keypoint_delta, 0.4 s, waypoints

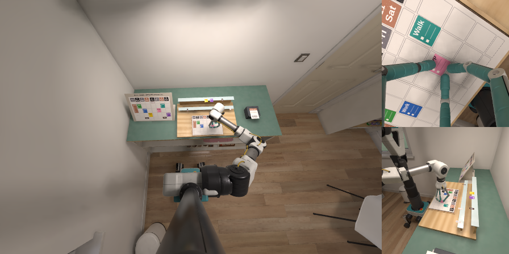R 210 1152 473, 0 100 -10, 3 -10 -99, 16, tips 0 -24 198, 8 5 199, -9 5 199. Base. Camera 1195, 0 93 38, 100 0 0

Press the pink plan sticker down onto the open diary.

R500504497500500500500497490t500499501i503502501m498501500
